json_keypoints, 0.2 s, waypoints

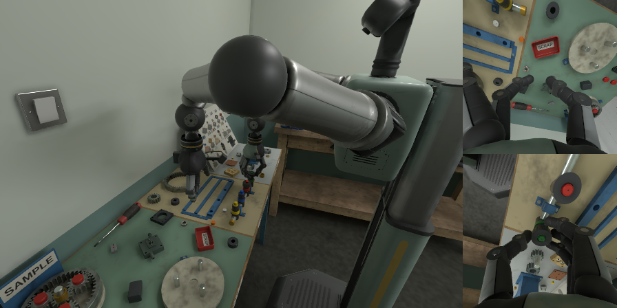R 430 6 77, 0 -1 -100, 79 61 0, 28, tips 0 -21 145, 23 17 145, 0 25 147, -23 16 146. L 469 361 172, -1 0 -100, -43 90 1, 20, tips 0 19 145, 23 -102 129, 0 -18 147, -23 -102 129. Base. Camera 120 790 553, 43 -80 -42, -88 -48 3
{"right": {"points": [429.3, 6.4, 197.3, 410.7, -9.1, 77.3, 449.0, 20.4, 77.3], "thumb": [0.0, -21.1, 144.7], "index": [23.0, 16.7, 145.5], "middle": [0.0, 24.9, 146.8], "ring": [-23.0, 16.4, 145.6]}, "left": {"points": [469.6, 360.2, 291.9, 460.2, 378.6, 172.0, 477.1, 342.7, 171.7], "thumb": [0.0, 19.4, 144.7], "index": [23.0, -102.2, 129.5], "middle": [0.0, -18.0, 147.0], "ring": [-23.0, -102.4, 128.9]}, "base": [0.0, 0.0, 0.000]}

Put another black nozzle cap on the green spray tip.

{"right": {"points": [429.1, 6.3, 197.6, 416.3, -4.7, 77.6, 442.8, 15.7, 77.5], "thumb": [0.0, -18.2, 144.0], "index": [23.0, 16.6, 145.5], "middle": [0.0, 18.0, 145.4], "ring": [-23.0, 16.2, 145.6]}, "left": {"points": [469.6, 360.0, 292.0, 460.0, 378.8, 172.1, 477.3, 342.2, 171.8], "thumb": [0.0, 19.5, 144.7], "index": [23.0, -102.7, 129.8], "middle": [0.0, -18.0, 146.9], "ring": [-23.0, -102.5, 128.8]}}
